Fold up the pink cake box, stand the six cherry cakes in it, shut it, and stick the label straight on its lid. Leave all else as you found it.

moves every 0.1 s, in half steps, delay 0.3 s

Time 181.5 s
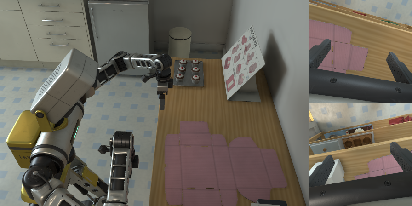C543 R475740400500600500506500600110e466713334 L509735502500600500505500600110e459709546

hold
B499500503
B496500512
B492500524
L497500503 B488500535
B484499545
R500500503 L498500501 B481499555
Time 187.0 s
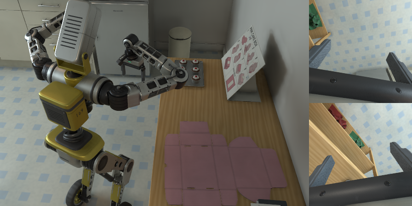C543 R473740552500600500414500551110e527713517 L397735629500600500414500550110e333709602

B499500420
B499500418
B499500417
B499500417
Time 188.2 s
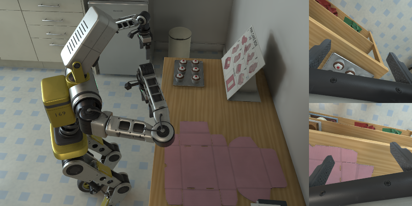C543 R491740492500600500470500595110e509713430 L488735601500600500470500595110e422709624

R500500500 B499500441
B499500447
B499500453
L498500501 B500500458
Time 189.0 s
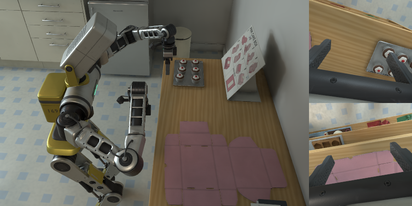C543 R485740464500600500504500600110e478713398 L518735567500600500504500600110e466709610

L498500501 B500500491
hold
hold
B501500500
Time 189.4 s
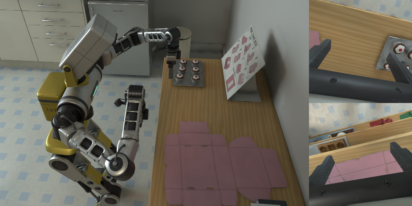C543 R482740459500600500511500599110e471713393 L522735560500600500510500599110e474709605

B509500501
B523500503
B538500506
B545500507
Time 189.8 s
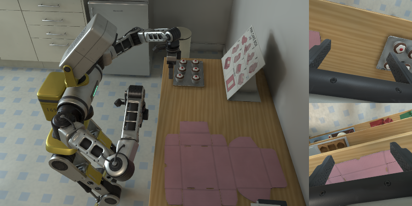C543 R483740459500600500511500599110e471713393 L522735560500600500511500599110e474709605

B543500507
B533500505
B516500502
hold
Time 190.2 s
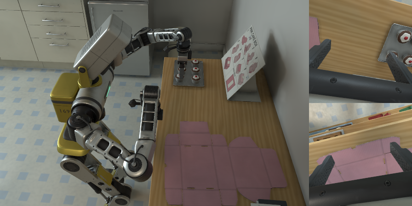C543 R500740458500600500509500600110e486713393 L538735560500600500509500600110e487709605

hold
hold
hold
hold
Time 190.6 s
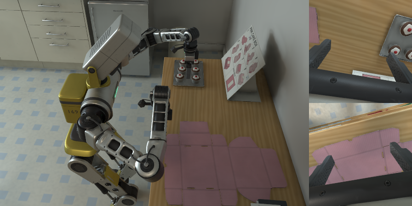C543 R506740458500600500508500600110e496713392 L544735560500600500508500600110e495709604

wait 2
L500502497
L498504491496496501500
L495506485493494501500
L496506480490492501500
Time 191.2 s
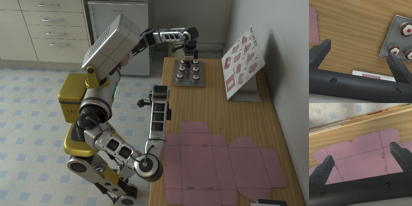C543 R506740458500600500508500600110e496713392 L543735560500600500508500600110e494709604

L494508471487490503500
L488510465484486506500
L486512459481482506500e495504507
L485510455478480508500e494504508
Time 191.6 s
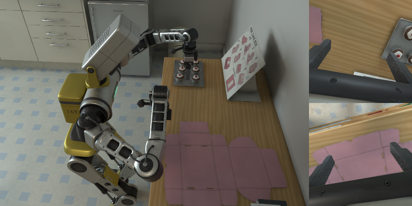C543 R506740458500600500508500600110e496713392 L543736557500600495504505600110e494710605

L481508448474476512500e495504507
L476508442472472516500
L470504438470470521500
L468500435468468525500
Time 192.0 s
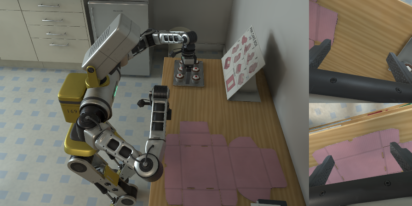C543 R506740458500600500508500600110e496713392 L540738548496598481491519598110e494711605

L465494432468464530500e491506508
L461486428467460539500
L460478429465458546500
L458472430466458553500
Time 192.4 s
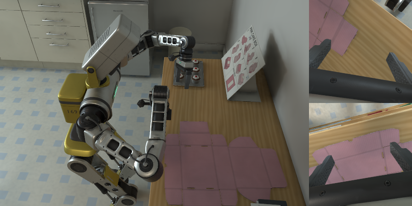C543 R506740458500600500508500600110e496713392 L534739535489590458465536586110e492714606

L461466433469456562500
L464458436468456570500
L467452441469456577500
L473448447473456584500
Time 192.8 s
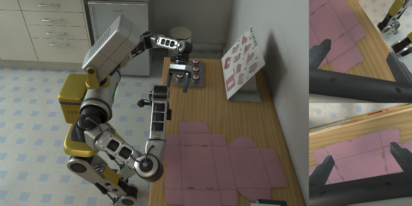C543 R506740458500600500508500600110e496713393 L524734517477567429424533556110e490717608

L482444455475458593500
L491444463474460602500
L502444469477462607500
L514448477477466615500
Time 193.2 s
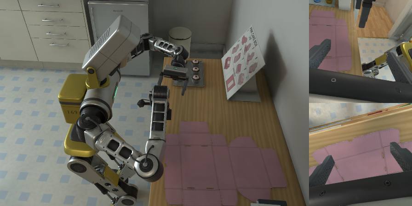C543 R506740458500600500508500600110e496713393 L517725506474538411404494526110e488720609

L528454484476468619500
L545464491474468623500
L560474499472466627500
L573490508472466627500
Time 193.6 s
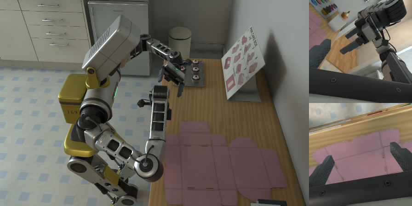C543 R506740458500600500508500600110e496713393 L518713499485503401434425508110e485722611

L581504517473464621500
L585516525474460610500
L583526532477458596500
L575536538483458584500
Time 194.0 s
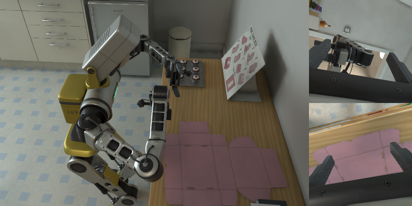C543 R506740458500600500508500600110e496713393 L530707498519484403520404520110e482723612

L566540543487458574500
L555544545491458569500
L543548547495458565500
L531550548498460559500
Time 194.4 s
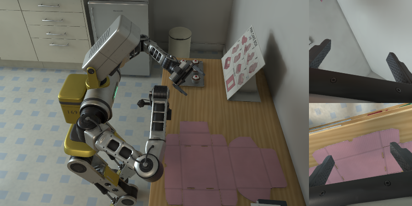C543 R506740458500600500508500600110e496713393 L548713505556497417569447549110e482723612

L515552548502462557500
L501552547505466554500
L490548546505468551500
L480546544506470550500
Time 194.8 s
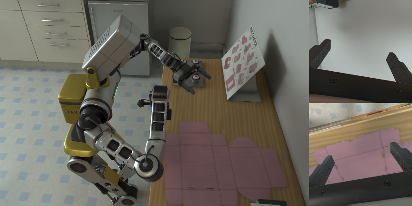C543 R506740458500600500508500600110e496713393 L558723515574527438567485573110e484721612

L470542542508472546500
L463536540510474542500
L459532538511476541500
L458526537511478538500
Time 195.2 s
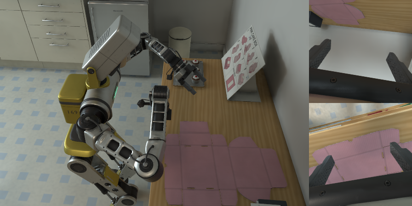C543 R506740458500600500508500600110e496713393 L556734525570558457549506587110e485719611

L458520534513482534500
L457514532513484531500
L460512530511486528500
L463508527511488525500
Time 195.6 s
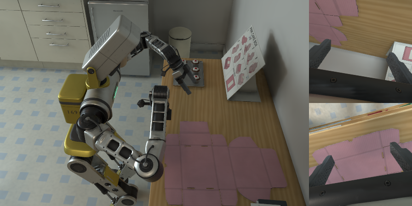C543 R506740458500600500508500600110e496713393 L547741534555580474528511595110e487717610

L464506526513490521500
L469502522510492518500
L473500518507492515500
L481500514508494512500
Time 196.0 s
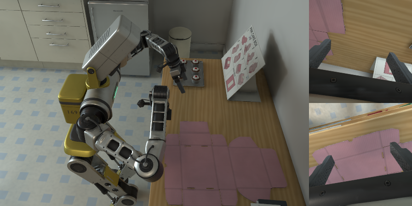C543 R506740458500600500508500600110e496713393 L538744540539591487516507598110e488715610

L485500510507496508500
L491500508505498506500
L494500505
hold
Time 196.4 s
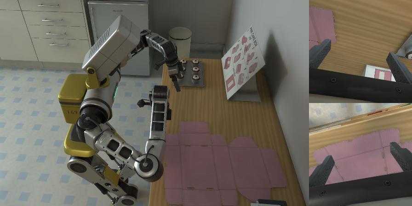C543 R506740458500600500508500600110e496713393 L532744544528596496510502600110e488714609

hold
R532514470497500497487e479484473 L521512479498498501487
R562528441495498497474e457466450 L543526458500498503474e548518461
R575534425493498495500e457464453 L551532448500498503500e558524447
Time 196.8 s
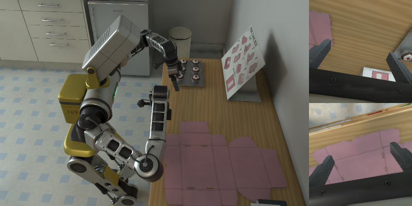C543 R506740458500600500508500600110e496713393 L530744546526597498509500600110e488714609

R575532427493498495488e463472463 L550530451500498503488
R575530430495498494500e473490475 L549528453501498502500
R573532429493500492487e481502484 L549528450500498500487
R573534429492500494500 L551528448498498501500
